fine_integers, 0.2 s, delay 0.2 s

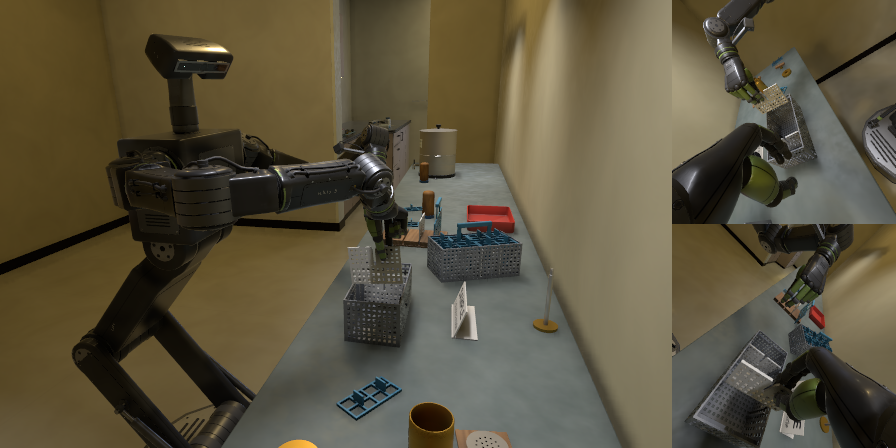R 518 -65 192, 9 6 -99, 2 100 6, 0, tips 15 39 124, 24 53 125, 6 53 125, -10 43 56, -22 42 51. L 438 186 205, -1 0 -100, -22 97 0, 25, tips 15 -27 124, 23 -66 125, 7 -67 125, -10 -40 66, -21 -39 60. Base. Camera 673 -960 530, -27 92 -29, 96 27 -3
51789,-6469,19155,300,30508,874,0,1515,3906,12397,2408,5275,12540,630,5340,12508,-985,4302,5593,-2195,4223,5070,43757,18576,20477,3518,-31153,13,2452,1468,-2682,12397,2335,-6595,12480,657,-6672,12503,-967,-4009,6607,-2148,-3881,5968,0,0,0

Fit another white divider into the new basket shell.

51802,-6202,17561,112,30573,800,0,1758,5404,11819,2171,4409,12156,560,4562,12118,-1001,4285,5583,-2162,4224,5060,43792,18609,20455,3521,-31152,19,2448,1466,-2691,12397,2337,-6590,12481,660,-6679,12501,-973,-4051,6550,-2141,-3918,5963,-2,-1,1
